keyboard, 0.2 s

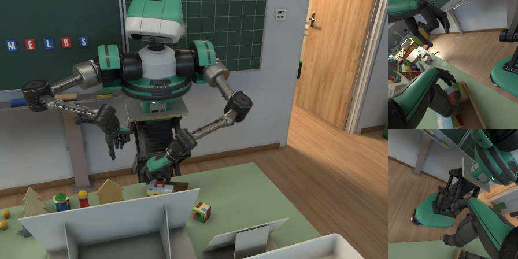R -287 633 1065, 1 100 2, 8 -2 100, 61, tips 15 9 124, 24 85 126, 7 85 125, -10 41 66, -22 39 60. L -129 724 1003, -3 100 3, 100 3 -9, 55, tips 15 -12 124, 24 -82 125, 6 -82 125, -10 -41 65, -21 -39 59. Camera 772, 1 45 89, 100 -1 0

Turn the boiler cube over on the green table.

L> r8 ring 0 1 1
